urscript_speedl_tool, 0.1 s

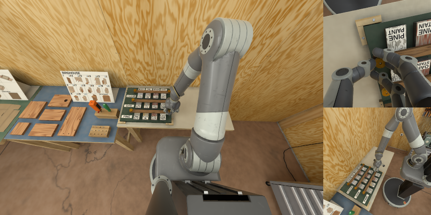R 73 810 434, -8 100 2, -96 -9 27, 20, tips 0 -14 174, 30 -1 173, 0 29 178, -30 -7 172. Base. Camera 879, 0 87 50, 100 0 0

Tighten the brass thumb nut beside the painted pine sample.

speedl(in_tool([0.007, -0.004, 0.001, 0.00, -0.06, 0.87]), a=5)
rq_move(246)
set_thumb([0.000, 0.000, 0.000])
set_index([0.000, -0.014, 0.001])
set_middle([0.000, 0.000, 0.000])
set_ring([0.000, 0.000, 0.000])
set_base([0.000, 0.000, 0.00])
